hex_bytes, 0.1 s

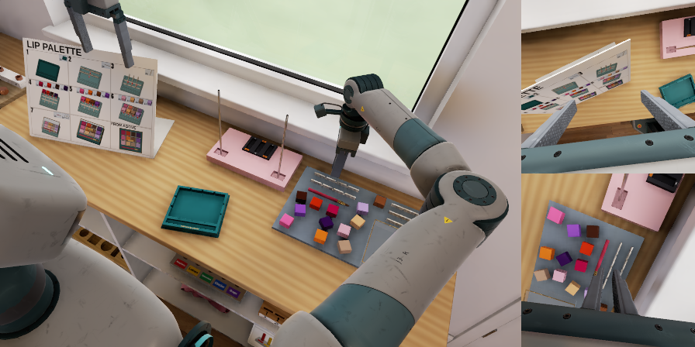R 253 702 634, 0 100 -1, 25 1 97, 17. L -370 497 822, 0 100 0, 89 0 -45, 128. Base. Camera 813, 4 76 65, 100 -6 0

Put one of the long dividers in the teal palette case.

7DB8728A77FA7F589BDDF800800800800800800000800800800
